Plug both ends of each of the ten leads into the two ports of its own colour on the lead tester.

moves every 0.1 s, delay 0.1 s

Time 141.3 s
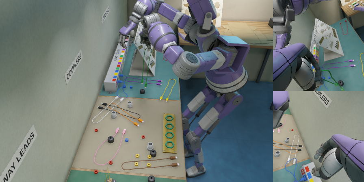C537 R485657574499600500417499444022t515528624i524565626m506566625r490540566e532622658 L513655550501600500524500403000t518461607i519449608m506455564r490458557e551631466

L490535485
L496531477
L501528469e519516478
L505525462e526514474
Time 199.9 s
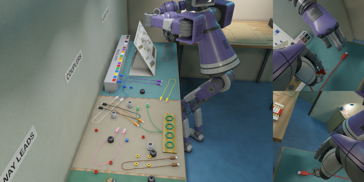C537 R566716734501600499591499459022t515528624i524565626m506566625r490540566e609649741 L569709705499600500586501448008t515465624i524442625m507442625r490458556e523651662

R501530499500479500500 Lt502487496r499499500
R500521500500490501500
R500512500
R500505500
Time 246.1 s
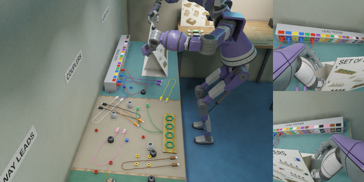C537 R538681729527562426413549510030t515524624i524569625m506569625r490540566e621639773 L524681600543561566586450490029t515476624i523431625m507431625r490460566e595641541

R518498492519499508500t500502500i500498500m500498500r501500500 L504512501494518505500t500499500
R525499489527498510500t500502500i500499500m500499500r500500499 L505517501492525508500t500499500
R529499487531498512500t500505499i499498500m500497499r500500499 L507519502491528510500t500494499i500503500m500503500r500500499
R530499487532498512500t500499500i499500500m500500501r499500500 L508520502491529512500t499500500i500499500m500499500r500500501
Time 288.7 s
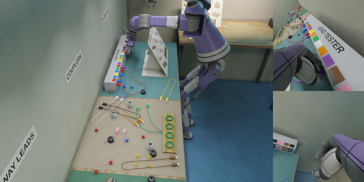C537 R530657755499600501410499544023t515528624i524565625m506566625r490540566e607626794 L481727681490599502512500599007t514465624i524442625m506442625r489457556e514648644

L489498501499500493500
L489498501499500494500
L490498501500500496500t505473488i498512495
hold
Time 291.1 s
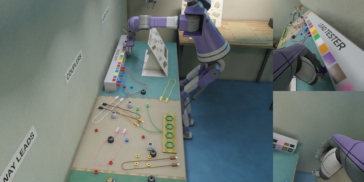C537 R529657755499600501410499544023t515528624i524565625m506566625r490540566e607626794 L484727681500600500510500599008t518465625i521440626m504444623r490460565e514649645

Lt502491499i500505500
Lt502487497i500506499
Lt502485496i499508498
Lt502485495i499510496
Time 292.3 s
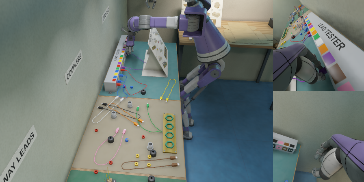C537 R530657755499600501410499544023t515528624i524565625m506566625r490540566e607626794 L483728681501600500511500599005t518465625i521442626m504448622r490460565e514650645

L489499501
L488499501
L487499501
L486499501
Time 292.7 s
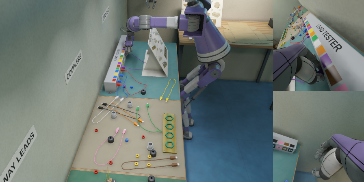C537 R530657755499600501410499544023t515528624i524565625m506566625r490540566e607626794 L481727682501600500511500599005t515465625i521442626m504448622r490460565e514650647

L486499501t507496499m501507496
L486499501500500502500t511494498m501505497
L486499501t511492497
Lt509489496
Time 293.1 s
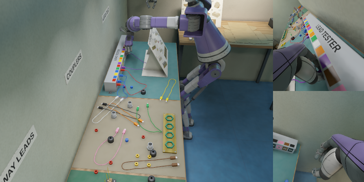C537 R530657755499600501410499544023t515528624i524565625m506566625r490540566e607626794 L481727682502600499511500599005t522465625i521442626m504448622r490460565e515651648

L486499501t504487496
Lt500486496
Lt491502499i503499499m502493503r500500501
L488499500t489508499i502493499m503485504
L490499500t489509499i503493498m504483504e499495501
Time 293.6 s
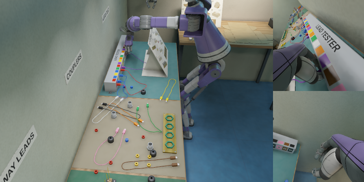C537 R530657755499600501410499544023t515528624i524565625m506566625r490540566e607625794 L481727682502600500511500599009t517466624i523438626m504445623r490460566e515651648

L494500498t496507500i502495498m505483504
L499499496t501501500m505484504
L502492495i501500500m505485504
L507484497i499502501m502494502
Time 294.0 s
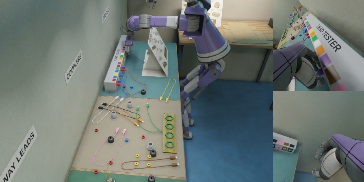C537 R529657755499600501410499544023t515528624i524565625m506566625r490540566e607626794 L481726681500600500511500599025t514471624i525433624m509428626r490460566e514649646

L510476500t501499500m498505499
L509475500m497508499
L505480499
L503487499m499504499
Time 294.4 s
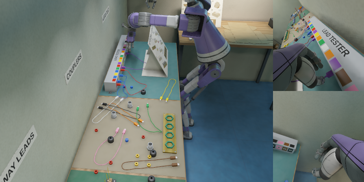C537 R529657755499600501410499544023t515528624i524565625m506566625r490540566e607626794 L485717681500600500511500599021t515471624i524435625m507434626r490460566e513643642

L502493500
hold
hold
hold
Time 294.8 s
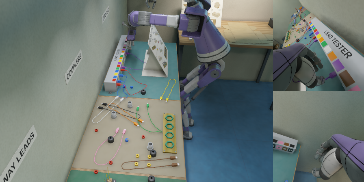C537 R529657755499600501410499544023t515528624i524565625m506566625r490540566e607626794 L485715681500600500511500599020t515471624i524435625m506436625r490460566e513642642

R495500491500502500500 L499496497500505500500t500502500i500499500m500498500e500491495
R489500480500505500500 L498490493500512500500
R480500465500508500500 L495482486500521500500
R473500452500511500500 L494477481500528500500
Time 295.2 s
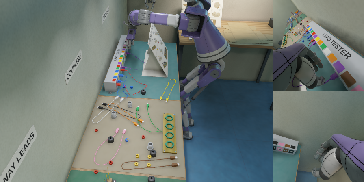C537 R525657748499600500413499549023t515528624i524565625m506566625r490540566e598621791 L484711679500600500527500596023t514472624i524434625m506434625r490460566e512637637

R469500445500512500500e435471463 L493472479500532500500
R469500444500513500500e437473455 L494471479500533500500
R469500445500513500500e441478449 L494470479499534500500
R469500445500513500500e446484445 L495471479500534500500
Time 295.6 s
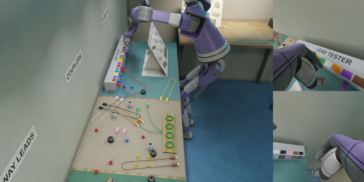C537 R512657726500600500423500564023t515528624i524565625m506566625r490540566e572611774 L482700670500600500567500574023t514472624i524434625m506434625r490460566e513625620

R469501445500513501500e452489442 L494471479500534500500
R470500446500512501500e459493441 L494470478500534500500
R477500458500509500500 L494471479500533500500
R485500472500506500500 L494471479500533500500e524492449
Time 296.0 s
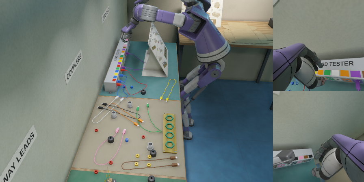C537 R500657705500600501435499576023t515528624i524565625m506566625r490540566e555608751 L479688661500600500594500534023t514472624i524434625m506434625r490460566e520619599

R493500486 L494471479500534500500
R498500496 L494471479500534500500
R500500500500500501500 L494471479500534500500
L493471479500534500500
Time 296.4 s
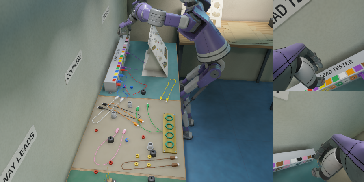C537 R499657701500600501437499578023t515528624i524565625m506566625r490540566e553608747 L477676653500600500599500486023t514472624i524434625m506434625r490460566e531620579

L493471479500534500500
L493470479500534501500
L494471479500534501500
L494473480499533500500
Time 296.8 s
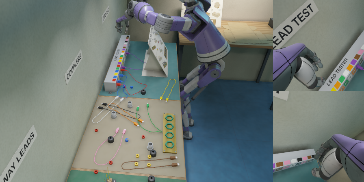C537 R499657701499600501437499578023t515528624i524565625m506566625r490540566e553608747 L474663644499600501582501442023t514472624i524434625m506434625r490460566e538624569

L496480485499526500500
L497487490500517500500
L499494495500509500500
hold
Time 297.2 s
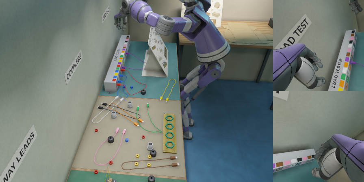C537 R499657701499600501437499578023t515528624i524565625m506566625r490540566e553608747 L472657639499600501563501422023t514472624i524434625m506434625r490460566e539625569

L500500500
hold
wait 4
L500501499
hold
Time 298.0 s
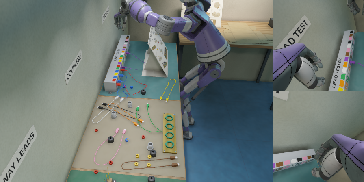C537 R499657701499600501437499578023t515528624i524565625m506566625r490540566e553608747 L472657639499600501563501422023t514472624i524434625m506434625r490460566e539625569

hold
hold
B499501502
B498505506
B496510512
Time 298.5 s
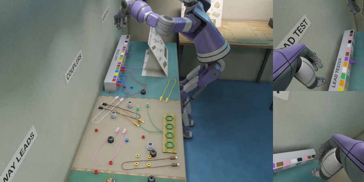C537 R498657700499600501437499578023t515528624i524565625m506566625r490540566e552608746 L473657638499600501563501423023t514472624i524434625m506434625r490460566e539625568

B494515518
L500500498 B491519525
B489524530
B487528535
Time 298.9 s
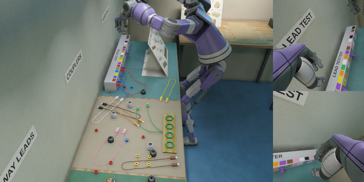C537 R498657684499600501432499573023t515528624i524565625m506566625r490540566e548608733 L476657620499600501568501427023t514472624i524434625m506434625r490460566e547625554

B486531539
B484534543
B483536546
B482537548
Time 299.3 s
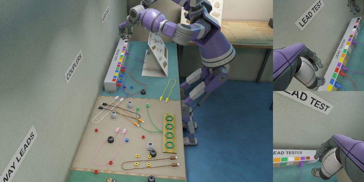C537 R499657654499600501424499564023t515528624i524565625m506566625r490540566e544608709 L485657588499600501577501436023t514472624i524434625m506434625r490460566e564625532

B482537549
B481538549
B482538549
B483536546
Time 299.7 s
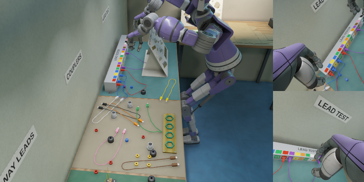C537 R506657620499600501415499553023t515528624i524565625m506566625r490540566e542608681 L501657553499600501585501447023t514472624i524434625m506434625r490460566e587625508

B484535544
B485532541
B486529537
B488525532
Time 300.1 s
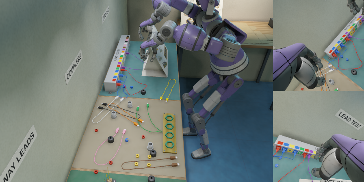C537 R515657592499600501409499543023t515528624i524565625m506566625r490540566e543608657 L519657525499600501591501458023t514472624i524434625m506434625r490460566e609625491

B490521527
B493517522
B495512515
B497506508
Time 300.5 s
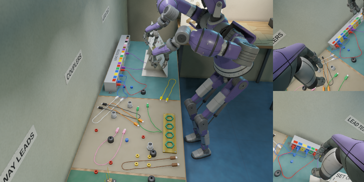C537 R521657578499600501407499537023t515528624i524565625m506566625r490540566e545608644 L530657511499600501593501464023t514472624i524434625m506434625r490460566e622625483

hold
hold
hold
hold
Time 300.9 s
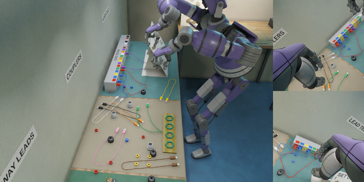C537 R521657577499600500407499536023t515528624i524565625m506566625r490540566e546608644 L530657511499600501593501464023t514472624i524434625m506434625r490460566e623625482

hold
hold
hold
R503508496
R508519490
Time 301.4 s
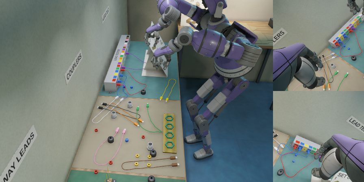C537 R522657577499600500407499536023t515528624i524565625m506566625r490540566e545608643 L530657510499600501593501464023t514472624i524434625m506434625r490460566e623625482

R514533482
R518544477
R521552473e498522467
R522553472
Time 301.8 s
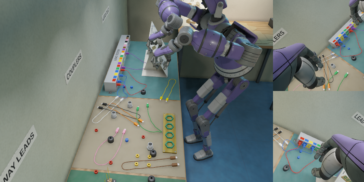C537 R527672570499600501407499536023t515528624i524565625m506566625r490540566e544616633 L530657510499600501593501464023t514472624i524434625m506434625r490460566e623625482

R522552472500499500500
R522553472e498550468 Le499500500
R522553473e499567471
R521552473e505570473
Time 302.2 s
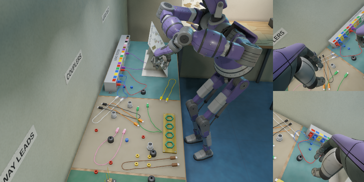C537 R537694558499600501406499535023t515528624i524565625m506566625r490540566e544635619 L530657510499600501593501464023t514472624i524434625m506434625r490460566e623625482

R522552473e513561473
R521550474e519557475
R519549477e521553480
R514546483e521547487
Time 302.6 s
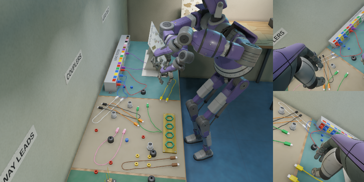C537 R545715547500600501406499535023t515528624i524565625m506566625r490540566e551659608 L530657510499600501593501464023t514472624i524434625m506434625r490460566e623625482

R507534491e515534494
R502520497e508520500
R500510500
hold
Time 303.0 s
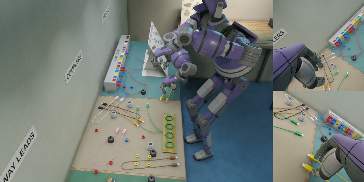C537 R548727543499600501406499535023t515528624i524565625m506566625r490540566e555669607 L530657510499600501593501464023t514472624i524434625m506434625r490460566e623625482

hold
hold
R499503499
R499507499e503509501
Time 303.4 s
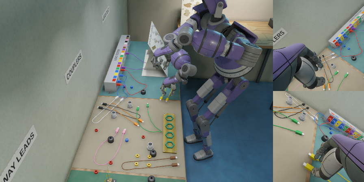C537 R548728543499600500406499535023t515528624i524565625m506566625r490540566e555669607 L530657510499600501593501464023t514472624i524434625m506434625r490460566e623625482

R499512499499501499500e506515502
R498515499499502499500e507515501
R498515499e507512500
R500514500e506511500
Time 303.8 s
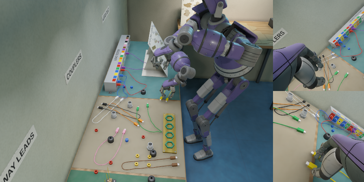C537 R547733543500600500407500537023t515528624i524565625m506566625r490540566e558675607 L530657510499600501593501464023t514472624i524434625m506434625r490460566e623625482

R501510500e505510501
R500506500e503508501
Re502505500
hold
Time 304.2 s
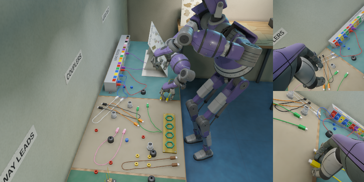C537 R547736543500600500407500537023t515528624i524565625m506566625r490540566e559678607 L530657510499600501593501464023t514472624i524434625m506434625r490460566e623625482

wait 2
Rt500502500i500498500m500498500
Rt500504500i500496500m500496500
Ri500496500
Rt500504500i500496500m500496500
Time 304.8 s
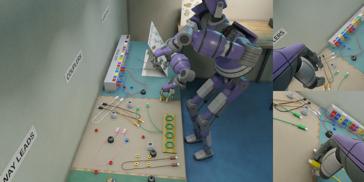C537 R547736543500600500407500537017t515531624i524562625m506563625r490540566e560678607 L530657510499600501593501464023t514472624i524434625m506434625r490460566e623625482

Rt500503500i500496500m500496500
Rt500503500i500496500m500496500
Rt500503500i500495500m500496500
Rt500499500i499500500m500496500
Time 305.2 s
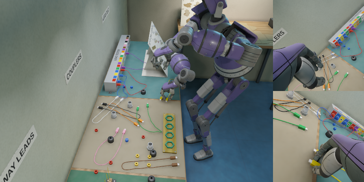C537 R547736543500600500407500537011t515533624i524558626m506559625r490540566e560678607 L530657510499600501593501464023t514472624i524434625m506434625r490460566e623625482

Rt500504499i499498499m500499499
Rt501510497i499496498m500497498r500500497
Rt501516495i499494498m500496498 L500501500500501500500
R500496500t501514496m500495498r500500497 L500504502500505500500
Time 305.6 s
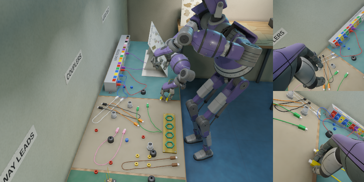C537 R547736543500600500407500537009t515534624i523558625m506558625r490540564e560678607 L530657510499600501593501464023t514472624i524434625m506434625r490460566e623625482

R500491500t501513496i499493498m499494498r500500497 L501508505500511500500
R500484500m499493497 L502514508500520500500
R500477502r500500497 L503519511500528500500
R500471511500496500500m500494497r500501497 L503523512500532500500
